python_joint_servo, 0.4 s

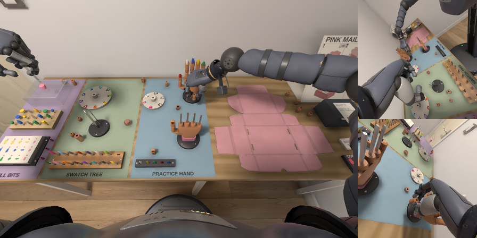R joints 89 37 -103 92 99 -40 -32, 569 -69 114, 16 -4 -99, 19 98 -1, 10, tips 15 34 124, 24 60 125, 6 59 125, -10 41 61, -22 40 55. L joints 83 77 -59 87 124 -101 -64, 440 409 323, 0 0 -100, -9 100 0, 14, tips 17 -26 106, 17 -68 108, 7 -44 74, -10 -40 66, -21 -39 60. Torso joints 693. Base. Head 0 56. Camera 121 0 590, 56 0 -83, 0 -100 0
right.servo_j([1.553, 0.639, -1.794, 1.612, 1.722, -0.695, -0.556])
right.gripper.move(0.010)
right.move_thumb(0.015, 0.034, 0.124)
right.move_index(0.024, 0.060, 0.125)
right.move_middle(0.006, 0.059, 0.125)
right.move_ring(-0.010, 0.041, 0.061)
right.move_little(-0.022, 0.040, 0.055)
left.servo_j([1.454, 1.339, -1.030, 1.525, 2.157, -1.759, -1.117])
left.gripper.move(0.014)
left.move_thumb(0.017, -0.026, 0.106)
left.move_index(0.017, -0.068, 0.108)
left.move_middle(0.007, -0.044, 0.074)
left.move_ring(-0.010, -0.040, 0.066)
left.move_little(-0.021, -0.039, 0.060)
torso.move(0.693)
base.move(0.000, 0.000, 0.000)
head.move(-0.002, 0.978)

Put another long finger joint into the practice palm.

right.servo_j([1.665, 0.702, -1.796, 1.979, 1.148, -0.853, 0.469])
right.gripper.move(0.000)
right.move_thumb(0.015, 0.040, 0.123)
right.move_index(0.023, 0.057, 0.124)
right.move_middle(0.006, 0.057, 0.124)
right.move_ring(-0.010, 0.042, 0.060)
right.move_little(-0.021, 0.040, 0.054)
left.servo_j([1.461, 1.336, -1.026, 1.520, 2.157, -1.769, -1.112])
left.gripper.move(0.015)
left.move_thumb(0.017, -0.027, 0.106)
torso.move(0.690)
